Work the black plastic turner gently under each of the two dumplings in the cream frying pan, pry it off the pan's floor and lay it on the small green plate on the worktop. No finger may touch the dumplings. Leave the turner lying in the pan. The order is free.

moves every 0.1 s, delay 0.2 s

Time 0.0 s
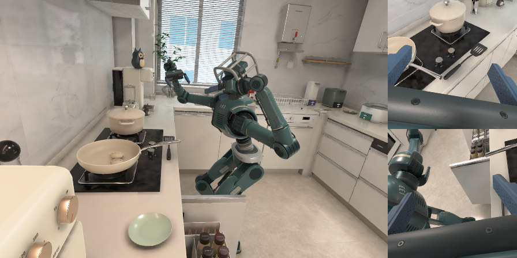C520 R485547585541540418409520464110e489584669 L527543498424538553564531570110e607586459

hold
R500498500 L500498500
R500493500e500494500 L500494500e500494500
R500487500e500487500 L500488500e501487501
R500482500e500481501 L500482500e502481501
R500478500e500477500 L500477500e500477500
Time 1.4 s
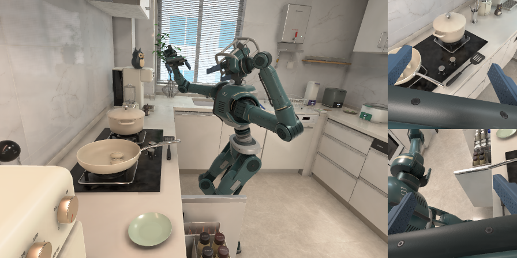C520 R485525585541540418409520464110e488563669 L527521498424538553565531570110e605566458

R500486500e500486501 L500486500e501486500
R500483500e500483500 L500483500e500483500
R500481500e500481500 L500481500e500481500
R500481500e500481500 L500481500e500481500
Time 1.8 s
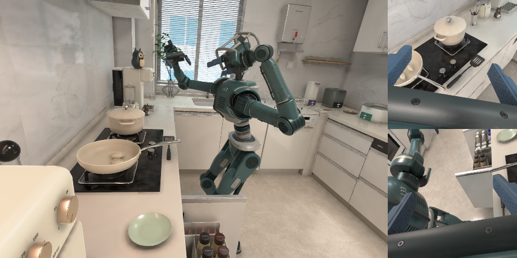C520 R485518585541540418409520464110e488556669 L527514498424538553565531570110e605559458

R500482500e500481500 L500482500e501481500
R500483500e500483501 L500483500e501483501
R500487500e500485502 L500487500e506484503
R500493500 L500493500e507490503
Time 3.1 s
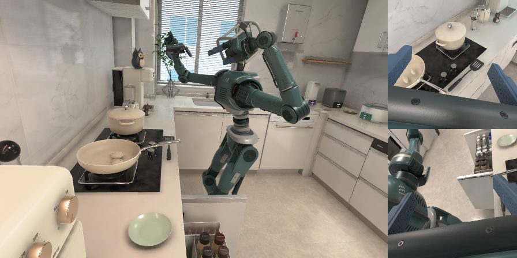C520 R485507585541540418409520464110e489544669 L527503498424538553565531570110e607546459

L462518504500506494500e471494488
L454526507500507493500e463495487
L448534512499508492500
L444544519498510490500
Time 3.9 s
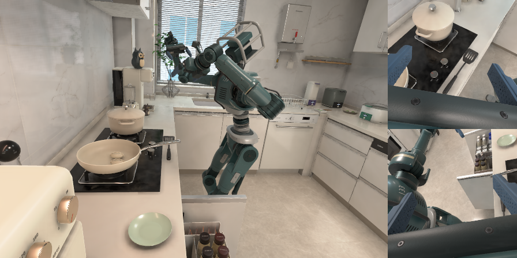C520 R485507585541540418409520464110e489544669 L489530509450555567585516551110e578542452

L472577543492513491500
L482576542492513491500e455502511
L491571540492513492500e462494512
L498561534492512495500e466499513
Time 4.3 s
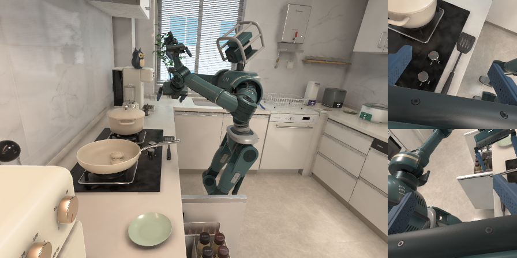C520 R485507585541540418409520464110e489544669 L473564527473568568595507531110e553547454

L503553529493511496500e471505513
L504540521495508497500
L504526514497505498500
L504515507498503499500
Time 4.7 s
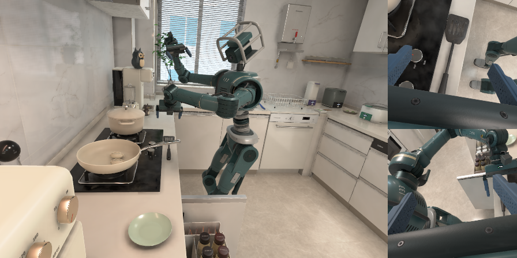C520 R485507585541540418409520464110e489544669 L473589541491577563599501514110e538547460

hold
hold
L500499500
hold
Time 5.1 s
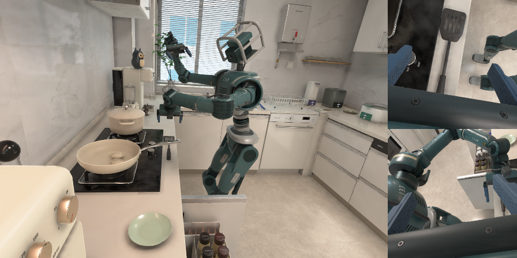C520 R485507585541540418409520464110e489544669 L474595544494579561600500510110e534549463

hold
L499516502500500500460
L499532504500500500460
L499544505500500500460
L499550505500500500460e494517506
L499553505500500500460e492518508
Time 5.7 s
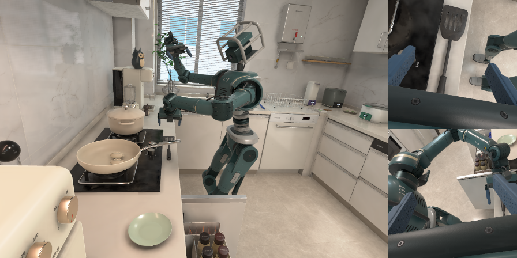C520 R485507585541540418409520464110e489544669 L473602545494579561600500510097e534552463

L499550504500500500460
L499542503
L500530502
L500516501
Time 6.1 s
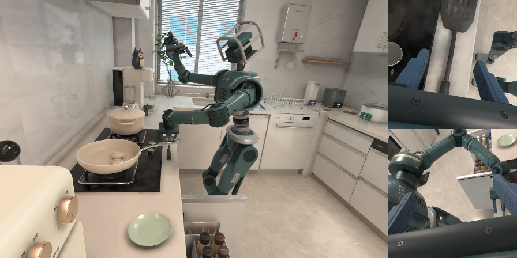C520 R485507585541540418409520464110e489544669 L473624547494579561600500510061e531560467

L500505500
hold
L500500499
hold
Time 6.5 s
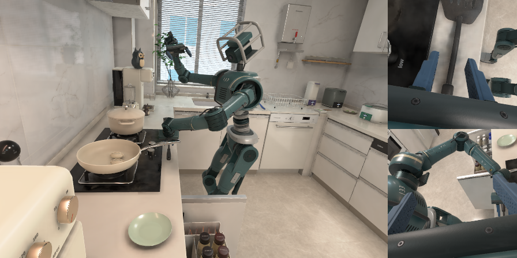C520 R485507585541540418409520464110e489544669 L473632547494579561600500510039e530564468

L500502500
L500504500
L501506500
L501506500
L500506500
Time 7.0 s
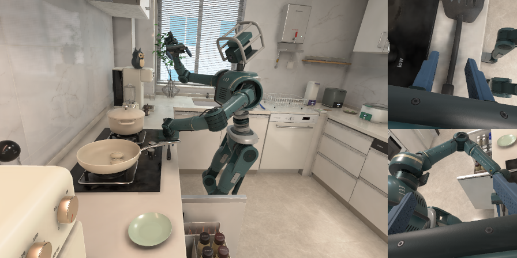C520 R485507585541540418409520464110e489544669 L473634547494579561600500510039e530564468

L500506500
L500505500
L500505500
L500505501
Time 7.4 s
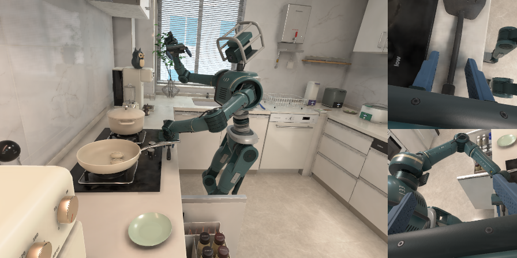C520 R485507585541540418409520464110e489544669 L473636547494579561600500510039e530566469

L500505501
L500506500
L500500500
hold
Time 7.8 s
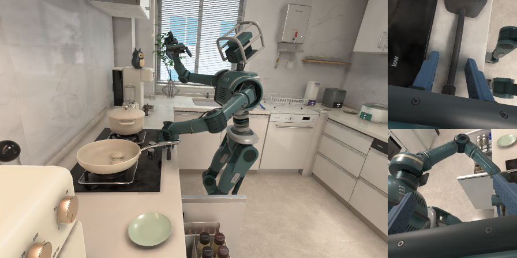C520 R486507585541540418409520464110e489544669 L473638547494579561600500510039e529567469

hold
hold
hold
hold
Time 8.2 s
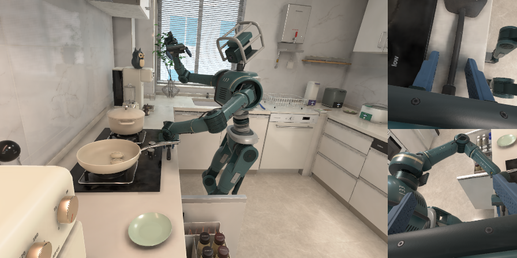C520 R485507585541540418409520464110e489544669 L473638547494579561600500510039e530567469

L500499500
L500498500501500500461
hold
L500500499500500500500
hold
L500500500
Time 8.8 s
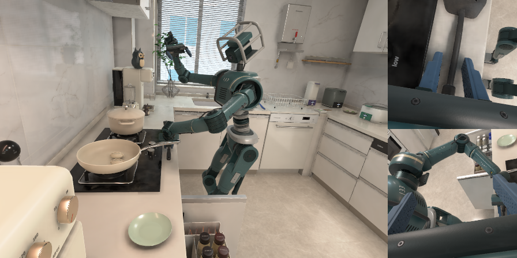C520 R485507585541540418409520464110e489544669 L473637547494579562600500510025e530567469

hold
hold
hold
L500485500
L500469500500498500500
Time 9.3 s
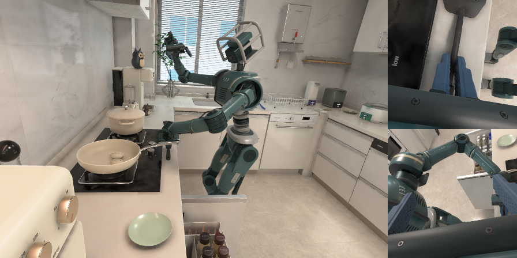C520 R485507585541540418409520464110e489544669 L473637547494579561600500510008e530567469

L499457500499495500500
L499450499500493500500
L498448498500492500500
L498448497500490500500
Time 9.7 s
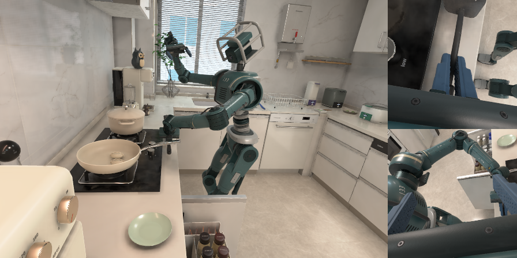C520 R485507585541540418409520464110e489544669 L473626547492579561599500513008e531561467

L496450492499488499500e510476491
L493453483499486499500e511477492
L490462474500485499500e517482490
L487471466500484500500
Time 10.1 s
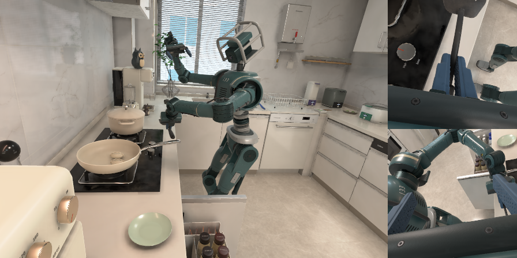C520 R485507585541540418409520464110e489544669 L472603545483580558596500529008e535551462

L486480461500483500500
L486486459499484500500
L485488459499484500500
L486490459499484499500
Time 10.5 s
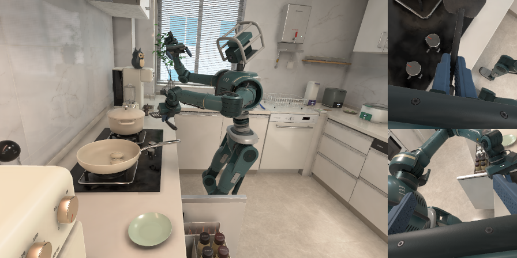C520 R485507585541540418409520464110e489544669 L467590531470580552586499551008e543545458

L486490460499484499500
L486489461499484500500
L486490463499484500500
L486491465500483500500
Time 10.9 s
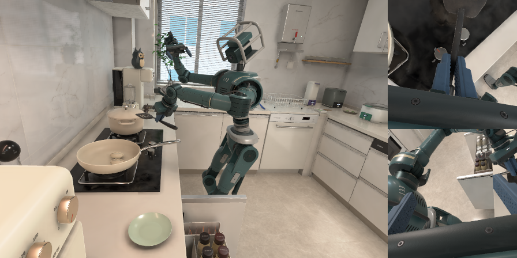C520 R485507585541540418409520464110e489544669 L460585513459581542571499570008e549544456

L487492469500482499500
L487493473499482499500
L487494478499482500500
L488496482499482500500e495493502
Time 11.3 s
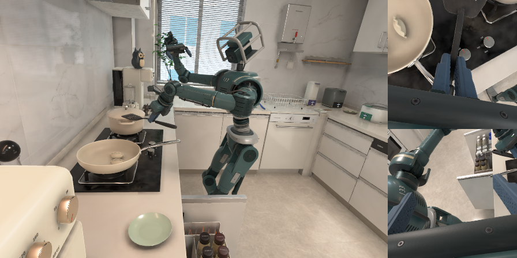C520 R485507585541540418409520464110e489544669 L454581498450581530551499586008e551543455

L489497486500482499500
L489497488500482499500
L489498489500482499500
L489497489499482499500
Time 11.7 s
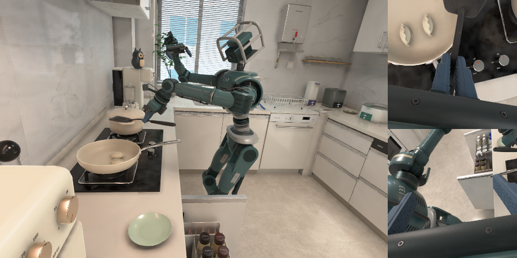C520 R485507585541540418409520464110e489544669 L449578490445582515525499597008e549541456

L490497490499483499500
L490497490500483500500
L492498491500485500500
L494498493500489500500
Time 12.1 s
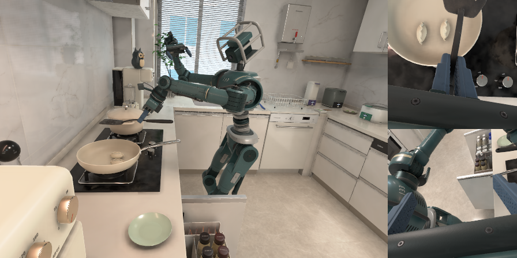C520 R485507585541540418409520464110e489544669 L444578485444583499498500600008e544539458

L496499496500494500500
hold
hold
hold
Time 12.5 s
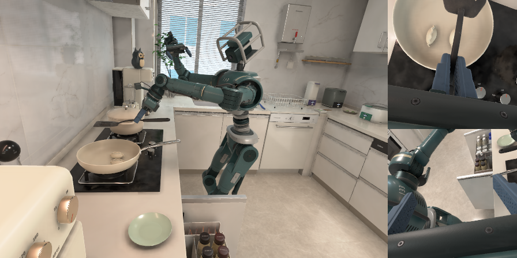C520 R485507585541540418409520464110e489544669 L441577482445583490481500598008e540539460

L503500501502498496500
L505501502504495491500
L506502503505493488500
L507503503506492486500
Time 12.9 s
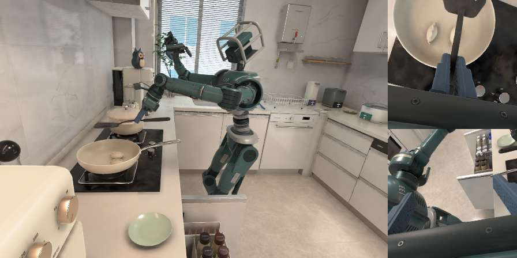C520 R485507585541540418409520464110e489544669 L442577482449586490478499598008e539538460

L508502503506492485500
L508502503506492485500
L508502503506492485500
L508501504507492485500
